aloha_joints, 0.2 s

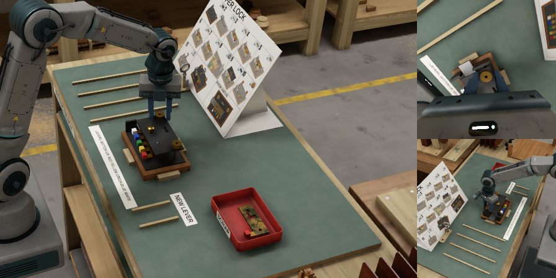R joints -25 17 -16 104 6 59 122, 517 99 974, 1 1 -100, 91 -41 1, 35. Torso joints 438. Base. Camera -87 -1337 2104, 37 70 -61, 90 -43 6
[-0.440, 0.297, -0.276, 1.813, 0.099, 1.032, 2.121, 0.32, 0.438, 0.000, 0.000, 0.000]

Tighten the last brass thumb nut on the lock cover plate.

[-0.360, 0.297, -0.184, 1.806, 0.074, 1.037, 1.609, 0.32, 0.438, 0.000, 0.000, 0.000]
